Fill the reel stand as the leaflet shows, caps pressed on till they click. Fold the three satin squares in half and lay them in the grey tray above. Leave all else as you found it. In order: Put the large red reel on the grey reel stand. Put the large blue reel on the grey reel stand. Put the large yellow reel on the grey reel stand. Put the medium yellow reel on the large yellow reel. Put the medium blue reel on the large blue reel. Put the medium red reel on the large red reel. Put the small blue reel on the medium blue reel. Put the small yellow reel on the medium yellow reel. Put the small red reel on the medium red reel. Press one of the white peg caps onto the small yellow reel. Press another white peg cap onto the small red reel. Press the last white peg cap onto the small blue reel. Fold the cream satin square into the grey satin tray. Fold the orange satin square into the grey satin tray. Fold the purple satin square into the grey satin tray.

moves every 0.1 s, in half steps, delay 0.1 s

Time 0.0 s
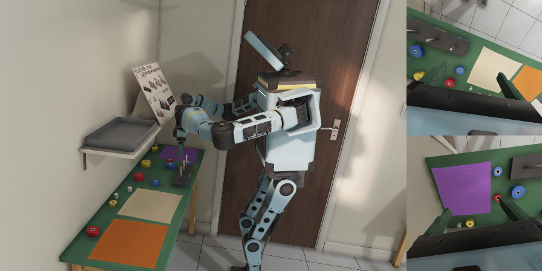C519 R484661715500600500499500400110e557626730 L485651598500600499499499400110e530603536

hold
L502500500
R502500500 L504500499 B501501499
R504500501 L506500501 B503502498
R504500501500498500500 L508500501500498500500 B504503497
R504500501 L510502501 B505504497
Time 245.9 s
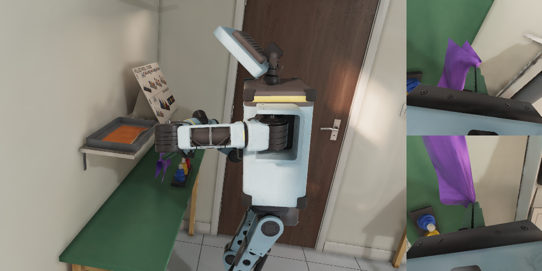C519 R465642598426567500433426494002e558654626 L467641553425565511434427482002e479589478

Re485466565
Re486464559
R502498498e489476536 L500496498
R501492496498500500500e492490511 L499492494
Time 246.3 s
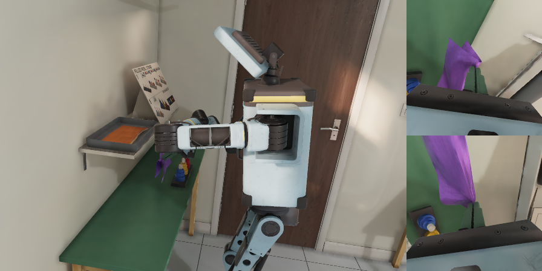C519 R465642598426567500433426494002e555647640 L467641553425565511434427482002e479589477

R503486493496502501500e493500497 L499486492498502500500
R504480489494504501500e491500491 L499480490
R506476487492504503500e486494498 L500476488496504503500
R506474487492504503500e484494498 L500474486494504503500
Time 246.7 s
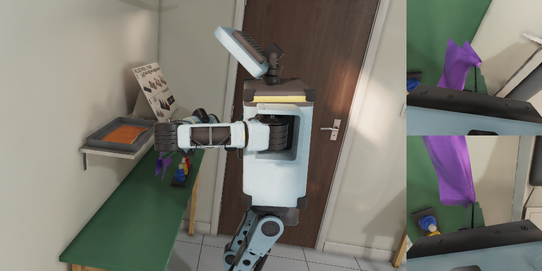C519 R466639597425567499433425497002e553646641 L467638551425565511434427483002e479587476

R506470485492504501500e480498489 L499470482494504501500
R507460481490506501500e477500479 L497462480494506503500
R509460476488508504500e476502475 L497462478494506503500
R509458476486508504500 L496458476494506503500
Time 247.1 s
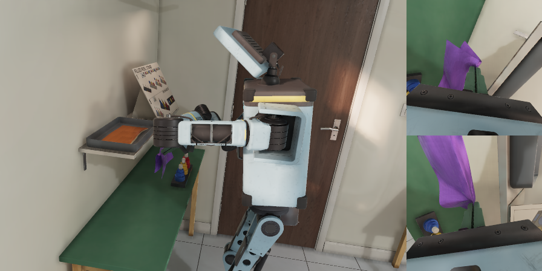C519 R467632594424565498435424504002e549645639 L467631548424564511435425489002e479581472

R509454476486506504500 L496454476494506503500
R509450476488506504500 L496452476495506505500e505460469
R507450477490508503500 L496452476497506505500e507460469
R505450477491508505500 L494450477499506504500
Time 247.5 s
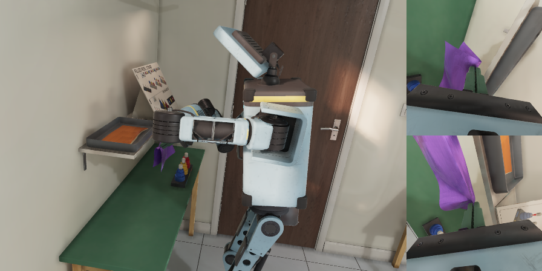C519 R469621588422562496438423516002e540644630 L466620542423563512437423495002e480572464

R501452478493506505500 L493452479499504504500
R499450480495504505500 L493450481501502506500
R497448482495504505500e456476474 L491450481503502506500
R495450482495504507500e456472478 L491450481505502505500
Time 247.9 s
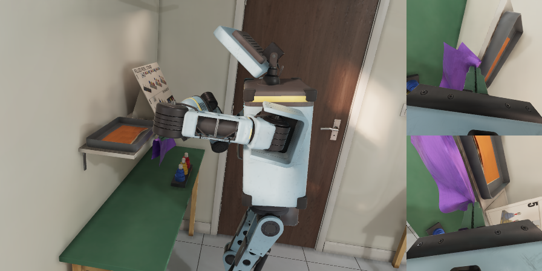C519 R470610583420559496442422523002e531641623 L465609537421560515439421497002e482566456

R495448481495504507500e451460495 L489448481505502505500
R495450479497504507500e443428539 L491450481505502505500
R493448483497504507500e442406561 L489446483505502505500
R492452485497504507500e451406552 L487450484503502506500
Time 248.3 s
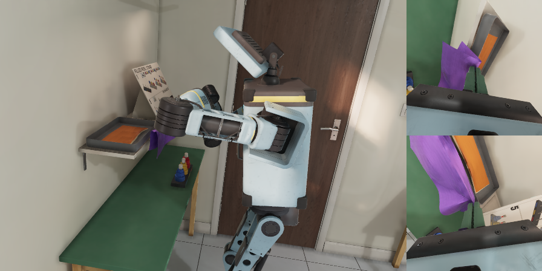C519 R468599579416555497447420527002e519626629 L463598533419556518442419495002e485561449

R490454485497502505500e458420531 L483452484505502503500
R486452486496502503500e466432513 L482452485505502503500
R480454487e471448496 L476454487
R474458488e476462485 L472458490e510496482
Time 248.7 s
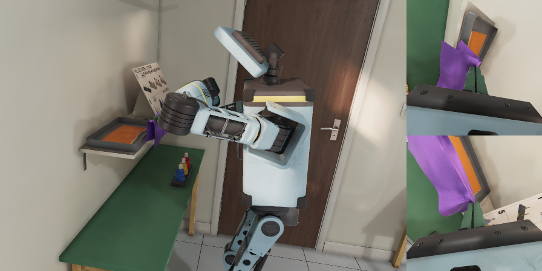C519 R466590576415552497449419530002e513614633 L460589530418554521444418494002e488558444

R471462492e479470483 L468462491502500500500
R467460493498500498500e480468485 L464462491502500498500
R463462493 L463462493500500498500
R461466496499500496500 L461466496500502498500
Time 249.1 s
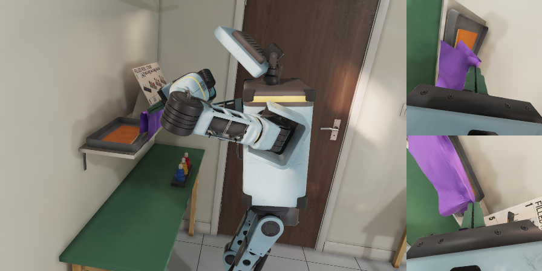C519 R460581574415553497449420531002e508606629 L453580528419554521443418493002e490557440

R459470496501498496500 L459470496499502496500
R457472496501498496500 L457472496499500494500
R455480499501498492500 L455478499499500492500
R456484501502498490500 L454484501499502492500
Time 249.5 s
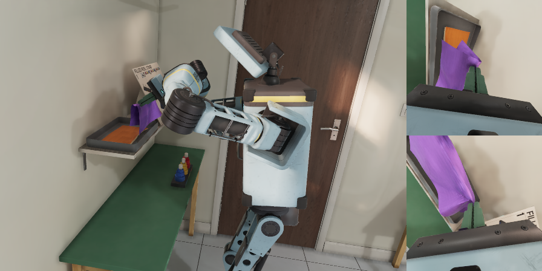C519 R451574573417556496446421530002e505600626 L444573527421557522440420494002e491555440

R454490501504498489500 L452492501499502490500
R452496501504496489500e491470493 L450496501498502488500
R450498503504496487500 L450498501498502488500
R449500508504498487500 L450500505498502488500
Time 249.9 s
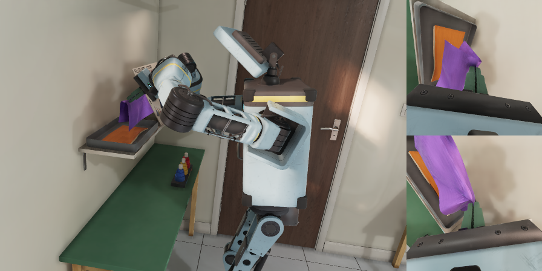C519 R441572573422563496438426527002e502594623 L434571527426564522434425496002e489555442

R450502505504498487500 L450502503498502488500e491496524
R450504503504498485500 L450504503498504488500e490496528
R452508503506498485500 L452508503498502488500e488500530
R454512505506498487500 L452514505498502488500e487504532
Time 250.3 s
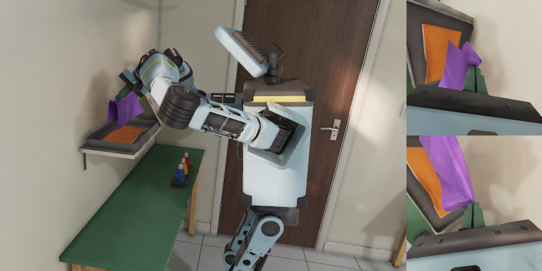C519 R429572574430571497430432523002e500587620 L423571528433571522427432499002e487555448

R456514506506498489500 L456516506498502488500
R460514506506498489500 L462516506499502490500
R466514503504498489500 L468514505499502490500
R472514502505498491500 L470514502499502492500
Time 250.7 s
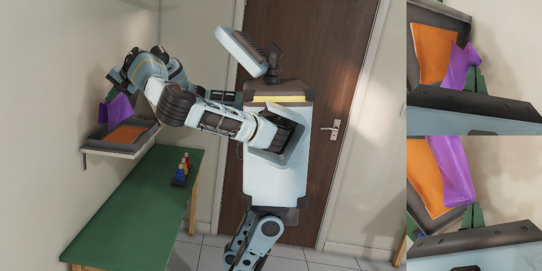C519 R420575575437578500424438519002e499581615 L413575530440577522421439501002e484556455

R476512504505500493500 L474512502499500494500
R478510503503500493500 L480512503499500494500
R482508503503500495500 L484510502
R488506502504500497500 L488508502499500496500
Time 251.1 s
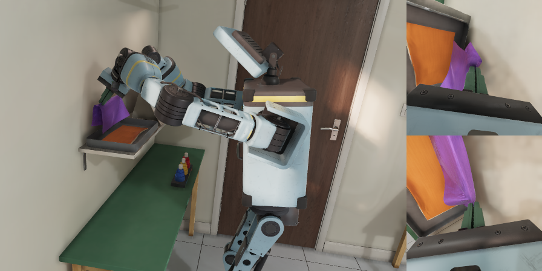C519 R414578576442582501420443517002e498577610 L408577530445581522418443502002e483557460

R494504501 L492504501
R498500500
hold
hold
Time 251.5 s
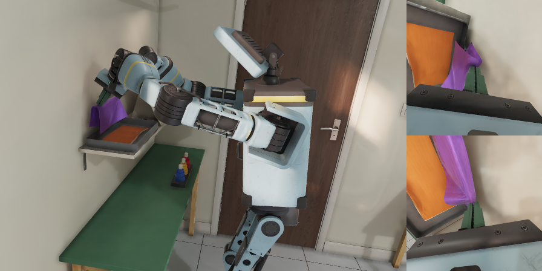C519 R413579576443582503419444516002e498576609 L406578531447582522417445502002e482557462

hold
hold
hold
hold
